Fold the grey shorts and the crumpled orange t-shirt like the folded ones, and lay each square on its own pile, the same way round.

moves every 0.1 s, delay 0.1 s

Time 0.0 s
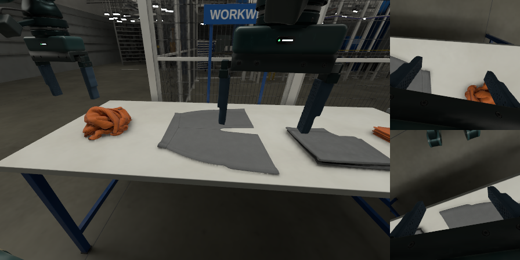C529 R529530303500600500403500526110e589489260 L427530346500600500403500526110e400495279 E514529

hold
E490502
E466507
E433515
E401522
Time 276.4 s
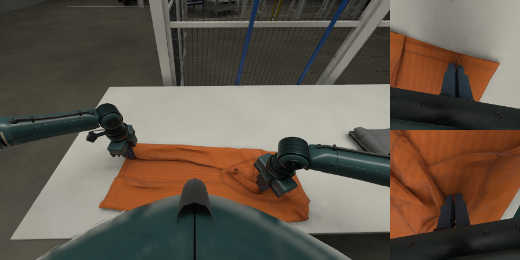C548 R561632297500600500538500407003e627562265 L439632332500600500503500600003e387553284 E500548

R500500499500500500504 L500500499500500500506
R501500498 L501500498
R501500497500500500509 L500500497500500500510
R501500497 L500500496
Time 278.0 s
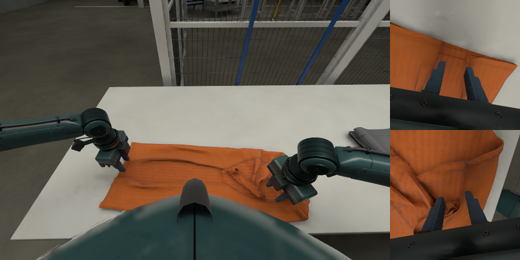C548 R566623291500600501528501404036e632555257 L439624318500600500503500600035e380549276 E500548

R513484504500505500500 L498482497500500500503
R514485505500505500500 L497484498
R514486505500505500500 L498485497
R514487506500505500500 L498486498
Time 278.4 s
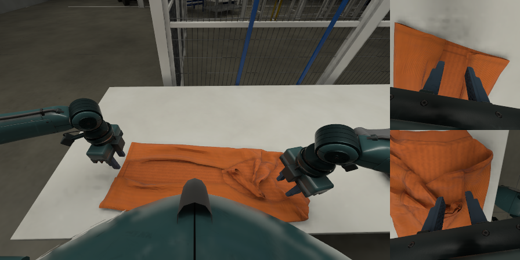C548 R572615292500600500519500402036e634550252 L438616317500600501503499600038e378546274 E500548

R515487507500505500500 L498487498
R515488507500504500500 L498488498
R515490507500504500500 L498489499
R515492507500504500500 L498489499
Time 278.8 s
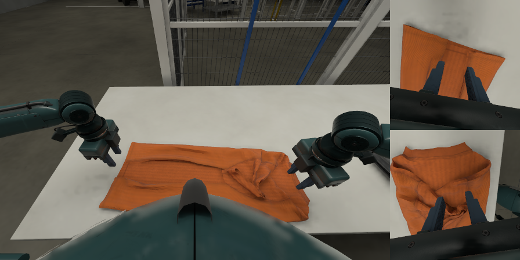C548 R578609295500600500512500401036e636546247 L437610316500600501503499600038e377544272 E500548

R514492507500504499500 L498490499
R514492507500504499500 L498491500
R514494507500504500500 L498492500
R513495507500503500500 L498493499
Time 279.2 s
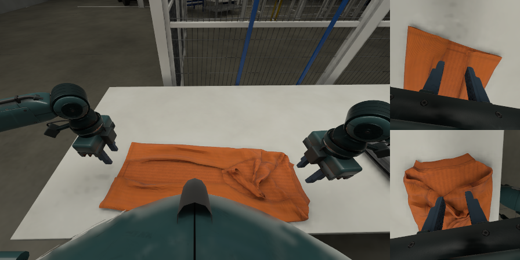C548 R585606298500600500506500400036e636543244 L436605316500600501503499600038e376543271 E500548

R513495507500503500500 L498494499
R512496507500503500500 L498495500
R511497507500503500500 L499495500
R507498504 L499497500
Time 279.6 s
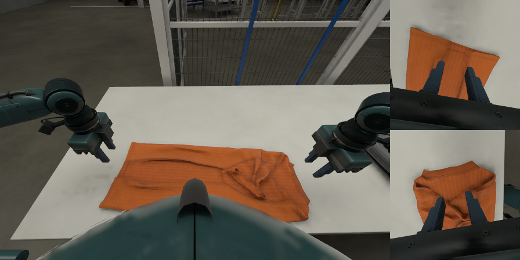C548 R590604301500600500501500400036e637542243 L435603315500600501503499600038e376542270 E500548

hold
hold
R500500500
R499500501
R494501504500498500500
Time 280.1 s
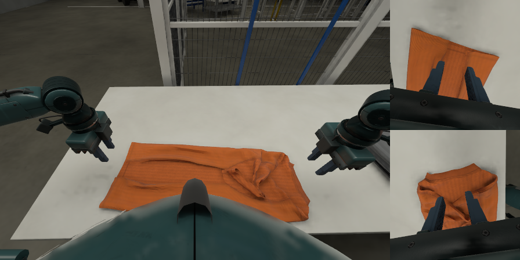C548 R592603302500600500500500400036e637542242 L435602315500600500504500600038e376542269 E500548

R489502506500495500496
R487502507500494500500
R487502508500495500494
R487503508501495500500
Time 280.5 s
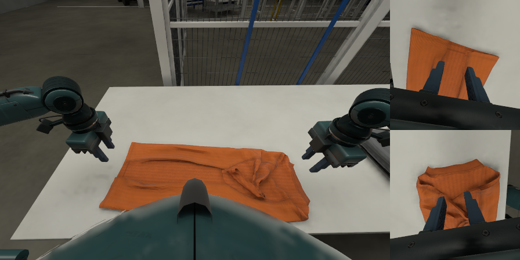C548 R588604304500600500505500400032e636544247 L435602315500600500503500600038e376542269 E500548

R487504507500495500497
R487504507500494500500
R487504507500494500497
R486505507500494500500
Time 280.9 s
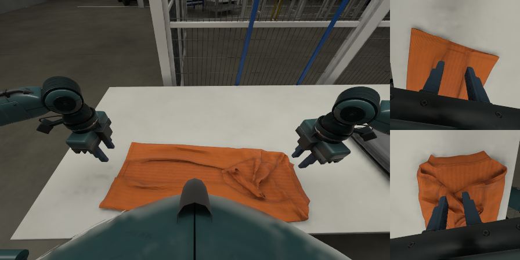C548 R583605308500600500514500401025e634548254 L435602315500600500503500600038e376542269 E500548

R486505507500494500496
R486506507500494500500
R487506507500494500496e494505514
R486507506500494500500e494504514
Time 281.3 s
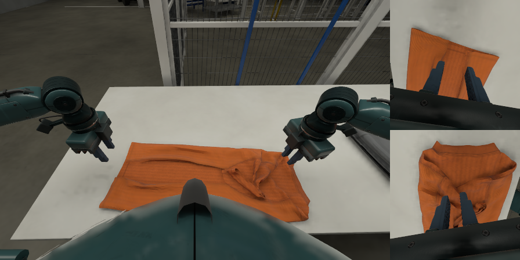C548 R576608311500600500523500403018e632551260 L435602315500600500503500600038e376542269 E500548

R486507506501493500496
R486508506500493500500
R485509506500493500500
R485509506500493500500
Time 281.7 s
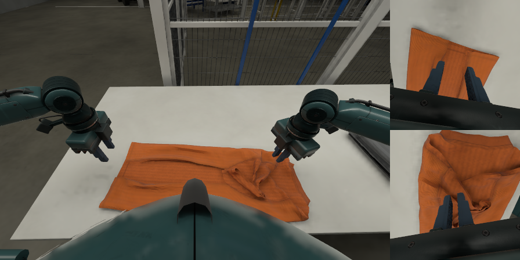C548 R570611314500600500533500405010e629554267 L435602315500600500503500600038e376542269 E500548

R485509505500493500495
R485510504500492500500
R485511504500492500495
R485512504500491500500
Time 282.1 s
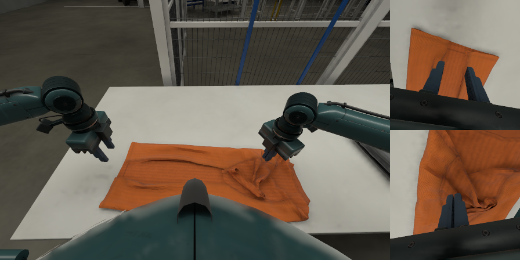C548 R564615316500600500543500410001e624557273 L435602315500600500503500600038e376542269 E500548

R484513504501490500500
R485515503501490500500
R486518503500489500500
R486519503500489500500
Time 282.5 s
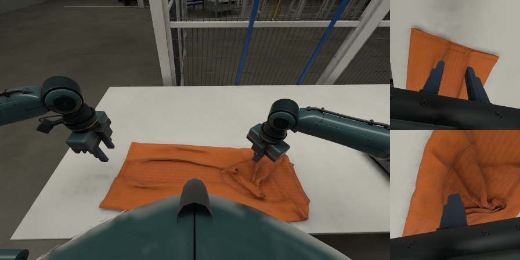C548 R557621318500600500556500417000e620561277 L435602315500600500503500600038e376542269 E500548

R485519501500489500500
R484516499500491500500
R484513496500494500500
R483510489
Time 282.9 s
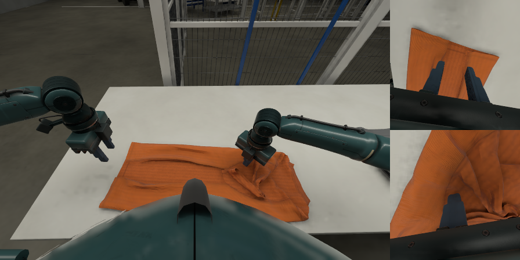C548 R550629318500600500568500427000e615566281 L435602315500600500503500600038e376542269 E500548

R483506484
R482503481
R481502479
R480501477
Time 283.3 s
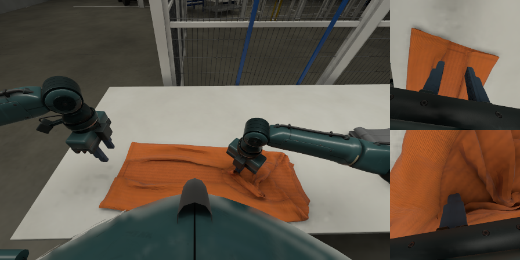C548 R543632312500600500570500429000e611569283 L435602315500600500503500600038e376542269 E500548

R481500478
R482500481
R483500484500499500510
R484499489500498501506e489503507
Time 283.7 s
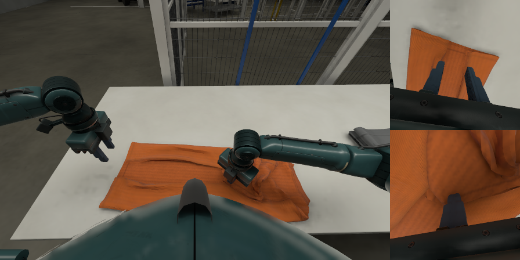C548 R534632303500600500570500429000e607573285 L435602315500600500503500600038e376542269 E500548

R487497495500497500509
R490488500500494500500
R491479503500492500516
R491475505500491500500
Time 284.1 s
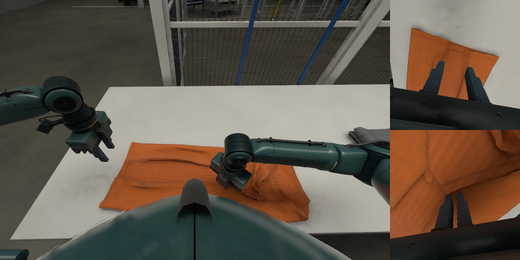C548 R528630300500600500574500433011e602574289 L435602315500600500503500600038e376542269 E500548

R491476505500491500500
R491482506500492500500
R491487507500493500504
R491490509500494500500
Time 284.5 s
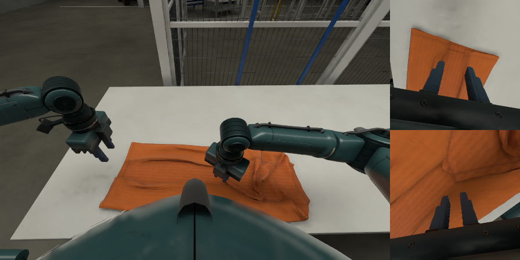C548 R524620303500600500582500443019e599570294 L435602315500600500503500600038e376542269 E500548

R490491510499494500500
R490491511500494500500
R490491511500494500504
R491492512500495500500
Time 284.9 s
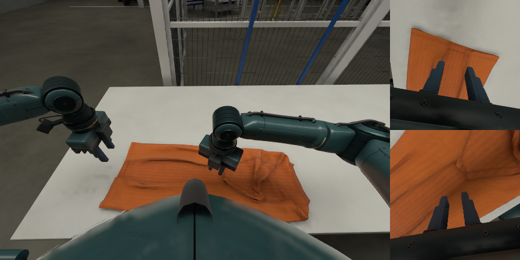C548 R521616306500600500587500450023e594567298 L435602315500600500503500600038e376542269 E500548

R491493513500495500500
R491494513500495500500
R491494514500495500503
R491494515500495500500
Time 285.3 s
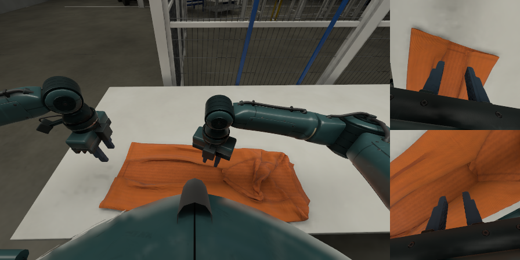C548 R516613313500600500591500458027e590565301 L435602315500600500503500600038e376542269 E500548

R491495515501495500500
R492496516501495500500
R492496516500495500503
R492496515500496500500
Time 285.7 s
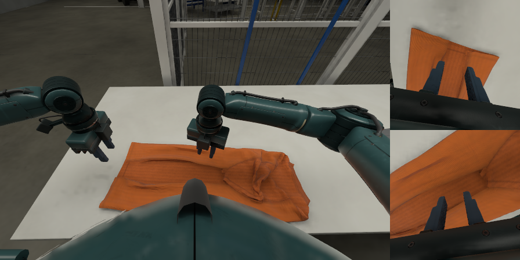C548 R512610319500600500594500466030e585563303 L435602315500600500503500600038e376542269 E500548

R491497515500496501500
R492497516500496501500
R492497516500496500500
R492498516501496500500
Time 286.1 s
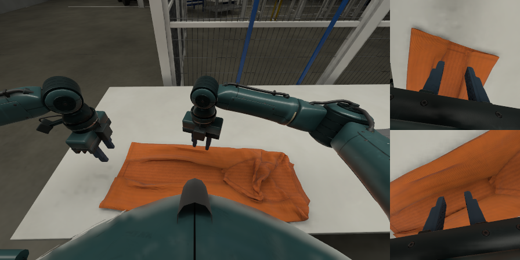C548 R509609326500600500596500472033e580561305 L435602315500600500503500600038e376542269 E500548

R492499516501496500503
R492499517500496500500
R492499517500496500500
R492499517501497500500
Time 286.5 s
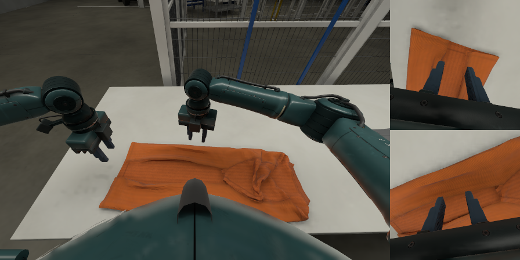C548 R506608333500600500597500477036e575559307 L435602315500600500503500600038e376542269 E500548

R493499516501497500500
R496500510500498500500
hold
hold
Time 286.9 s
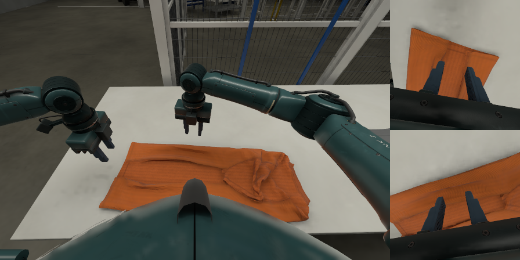C548 R502608340500600500598500482036e570558308 L435602315500600500503500600038e376542269 E500548

hold
B499501500
B499505500
B498510500
B497515500
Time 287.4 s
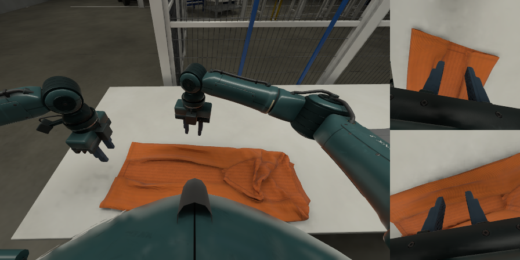C548 R502608340500600500598500482036e570558309 L435602315499600500503500600038e375542269 E500548

B496520500
B496525500
B495528500
R499500500 B494531501
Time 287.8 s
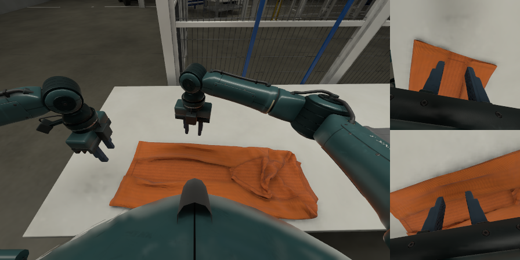C548 R502608340500600500598500482036e570558309 L435602315499600500503500600038e375542269 E500548

B494533501
B494535500
B493536500
B493536500
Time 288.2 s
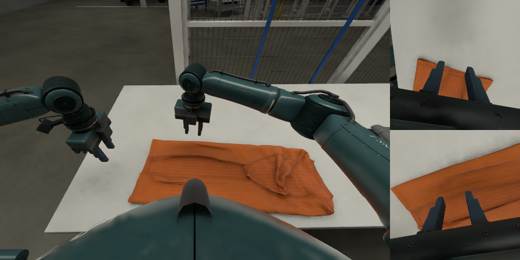C548 R502608340500600500598500482036e570558309 L435602315500600500503500600038e376542269 E500548

L500499500 B494535500
B494533500
B494532500
B495528501
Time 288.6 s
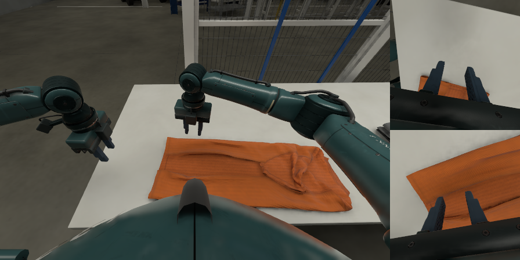C548 R502608340500600500598500482036e568558308 L435602315500600501503500600038e374542269 E500548

B496525501
B496521500
B497517500
B498512500
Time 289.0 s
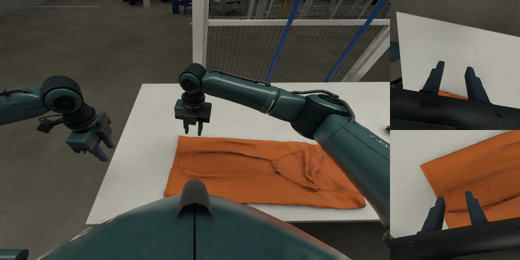C548 R502608340500600500598500482036e570558308 L435602315500600500503500600038e376541269 E500548

B499507500
hold
hold
R499500502 L506500498500496500500
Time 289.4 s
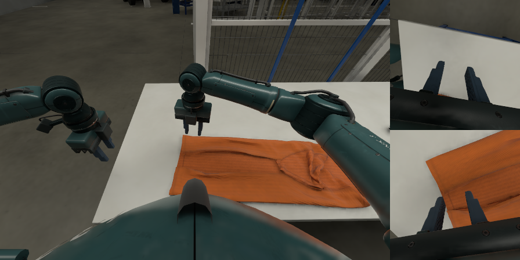C548 R502608340500600500598500482036e570558308 L435602315500600500504500600038e376542270 E500548

R498501504 L510500495500492500500
R497501505500499500500 L512501494500490500500
R497501505500499500503 L512501494500489500500
R497502505500499500500 L513501494500489500500
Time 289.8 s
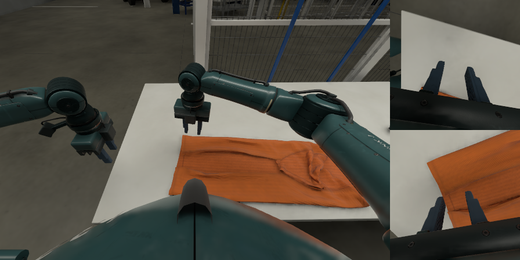C548 R502608341500600500598500483036e569558309 L438602314500600501494499600038e377542271 E500548

R497502505 L514502494500488500500
R497502506 L515503494500488500500
R496502506500499500500 L515503494500487500500
R496503506 L516504494500486500500
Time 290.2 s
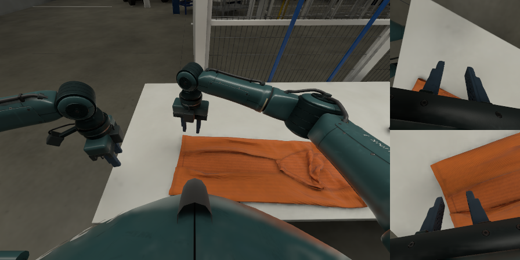C548 R500609344500600500599500484039e566558309 L444603311499600501476499597038e379543275 E500548

R496504506500499500500 L516504493500486500500
R496504506 L517505493500485499500
R496505506500499500500 L519506493500484499503
R497505506501498500500 L520506493500483500500
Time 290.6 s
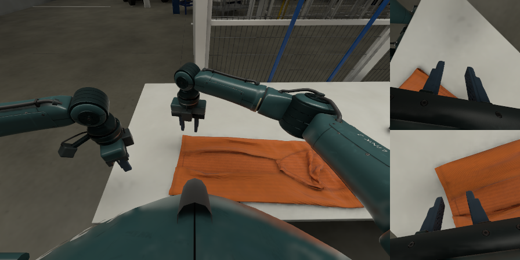C548 R498611347500600500599500485039e563558309 L452604308500600500455499589038e382545280 E500548

R496505506 L520506493500483500500e514504516
R496506506500499500500 L520507493500483500500e512503515
R496506506500499500500 L520508493500482500500
R496506506500499500500 L520508493500482500500
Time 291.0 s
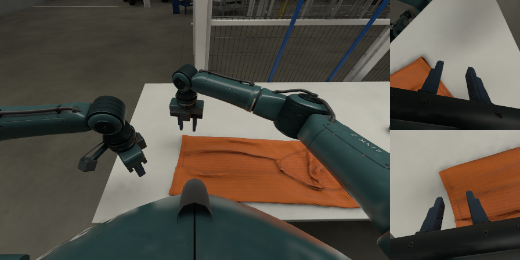C548 R497613349500600500599500487039e560558309 L459607305499600500436499577040e388547287 E500548

R497506506500499500500 L520508494500482499500
R496507505 L521509495500483499500
R496507505500499500500 L523510494500484500500
R497507505500498500500 L523510494500485500500
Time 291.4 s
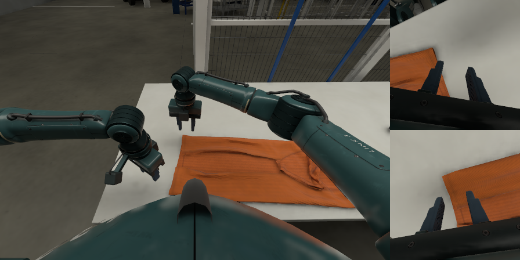C548 R495616352500600500599500489039e557559309 L470611302500600500416500554041e395551293 E500548

R497507505 L523511495500485500500
R496508504 L520512496500485500500
R497509504500499500500 L518513496500486500500
R498509503 L515512497500487500500e514507507
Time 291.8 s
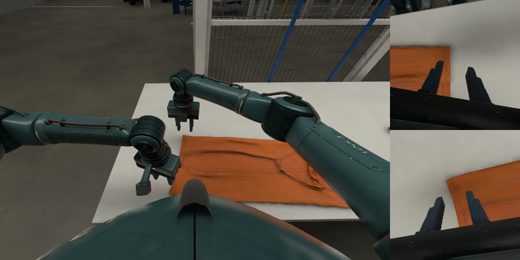C548 R494619354500600500600500490039e553560309 L480616300499600500406500533041e405557299 E500548

R498508502 L511512497500489499500e509507503
R499509501501499501500 L507512499500490499500
R499510501 L503513499500492500500
R500511501 L501513499500495500500
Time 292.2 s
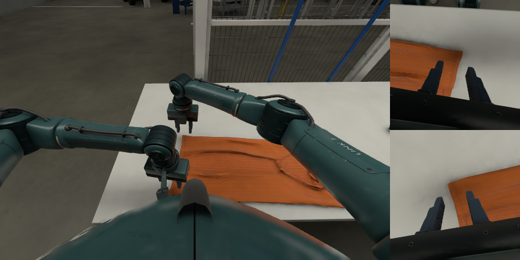C548 R493623355500600500600500492039e551561308 L485622299500600500401500515041e410561301 E500548

R500513500 L501513500
R500514500 L500513500
R500514500 L500513500
R499509500 L500508500
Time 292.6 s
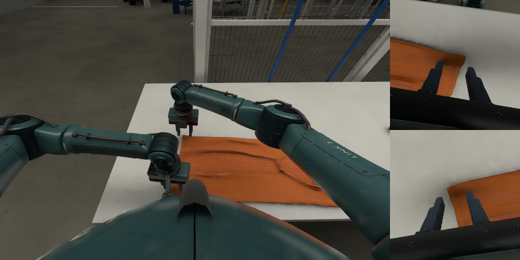C548 R493629355500600500600501492039e550564307 L485628298500600500401500511041e411564300 E500548

L500503500
hold
hold
hold
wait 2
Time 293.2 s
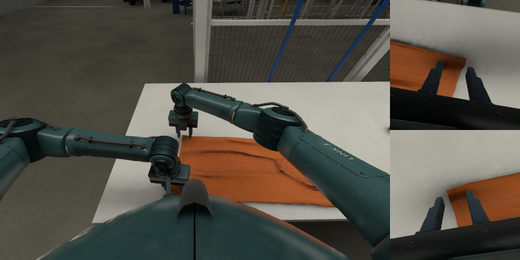C548 R493631355499600500600501492039e549565306 L485630299500600500401500511041e411565299 E500548

L499499500
hold
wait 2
R501503499 L500503501
R502506499 L500506501
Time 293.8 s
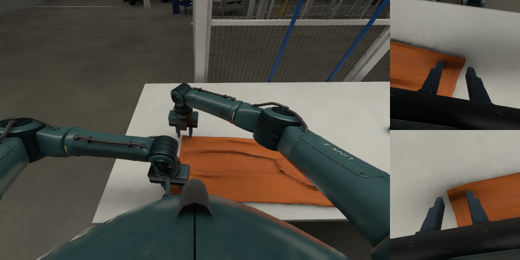C548 R493631355499600500600501492039e549565306 L485630299500600500401500511041e410565299 E500548

R502508498 L500507501
R502507498 L499507501
R502507499 L499507500
R501507499 L499507500
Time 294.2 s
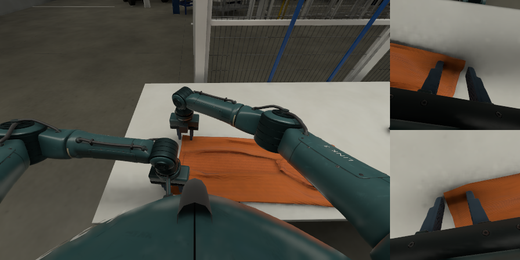C548 R494634354499600500600501492039e550566306 L484633299500600500401500511041e410566299 E500548

R501505499
hold
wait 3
R501503499499500500494 L500502500500500501493
R501503499499500500487 L500502500500500501486
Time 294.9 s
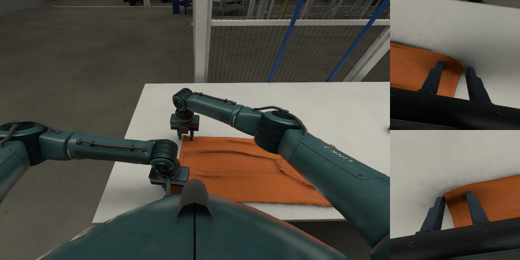C548 R494635354500600501600500492039e550567306 L485634299500600500401500511041e410567298 E500548

R501504500 L501502500
R501503500500500500490 L500502500500500500490
R500503499500500500490 L500502500
R500504499500500501490 L500502501500500501490
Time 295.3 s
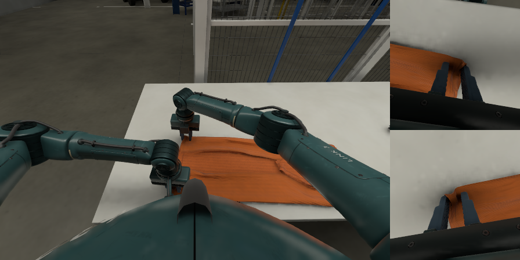C548 R495635354500600500600500492021e550567306 L485634299501600500401500511021e411567299 E500548

L500502500500500501490
R500504500500500501495 L500502500500500501494
R501504500
L500503501
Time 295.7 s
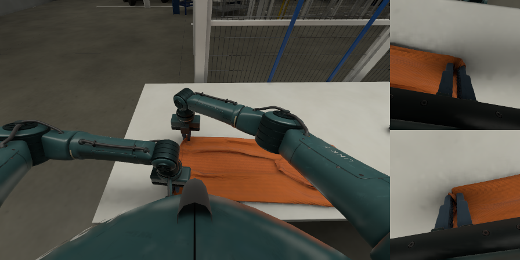C548 R495635354500600500600500493008e551567306 L485634299500600500401500511009e411567299 E500548

R502504500
L500503500
hold
hold
